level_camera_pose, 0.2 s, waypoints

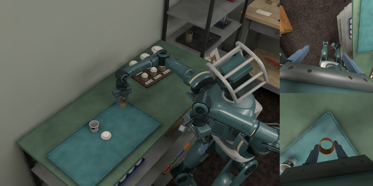R -77 1343 1386, 0 100 0, 91 0 42, 48. L 242 994 806, 0 100 0, -44 0 90, 110. Base. Camera 1422, 2 67 74, 100 -2 0
R481836597500600500591500542048 L560748452500600500456500590110 B500500500

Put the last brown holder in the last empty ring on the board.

R486829604500600500591500542048
